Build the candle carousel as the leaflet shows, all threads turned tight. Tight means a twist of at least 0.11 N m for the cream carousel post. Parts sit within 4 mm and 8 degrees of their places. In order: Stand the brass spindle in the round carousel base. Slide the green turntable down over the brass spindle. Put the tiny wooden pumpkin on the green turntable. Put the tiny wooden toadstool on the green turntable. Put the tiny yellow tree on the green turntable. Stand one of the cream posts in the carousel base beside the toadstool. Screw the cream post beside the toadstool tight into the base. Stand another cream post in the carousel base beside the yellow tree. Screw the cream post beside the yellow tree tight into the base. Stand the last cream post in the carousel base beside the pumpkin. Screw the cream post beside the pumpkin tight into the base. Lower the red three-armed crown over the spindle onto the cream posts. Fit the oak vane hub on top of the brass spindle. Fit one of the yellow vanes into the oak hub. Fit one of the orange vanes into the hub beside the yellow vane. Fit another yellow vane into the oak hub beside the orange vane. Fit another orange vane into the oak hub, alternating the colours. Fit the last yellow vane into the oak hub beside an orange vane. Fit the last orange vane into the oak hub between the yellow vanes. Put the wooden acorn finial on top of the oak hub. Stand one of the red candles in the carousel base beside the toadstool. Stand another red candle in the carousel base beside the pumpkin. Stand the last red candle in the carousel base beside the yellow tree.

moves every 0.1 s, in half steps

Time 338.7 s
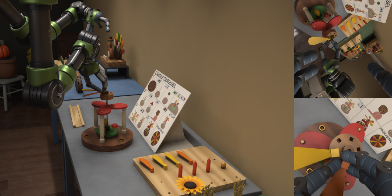C519 R454614597545587522587464465002t500490645i512506645m488511647e420589501 L445564664534562429583445492070t500544645i512457646m488457646e370564633

hold
hold
hold
R500498500502514503500i500499500
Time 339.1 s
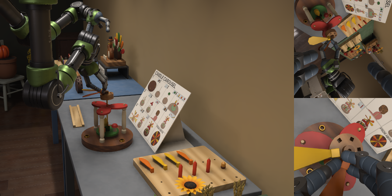C519 R454614597545587522587464465002t500490645i512506645m488511647e420589501 L445564664534562429583445492070t500544645i512457646m488457646e370564633

R500496503504528509500
R501496504505540511500m500491496
R501496504505542511500
R500496507505542507500
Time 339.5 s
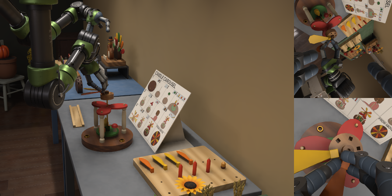C519 R454614598544589515579470447002t500489645i512506645m488511646e421589502 L445564664534562429583445492070t500544645i512457646m488457646e370564633

R499496508504542502500
R496498508503542500500
R496498508503542500500m500492497
R499498508500542500500
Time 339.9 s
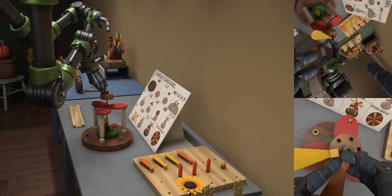C519 R454614600545589505563472427002t500489645i512506645m488511646e422589505 L445564664534562429583445492070t500544645i512457646m488457646e370564633

R500498510500542500500i500501500
R501500509500542500500t500504499
R501498509502540499500
R500498507500540500500
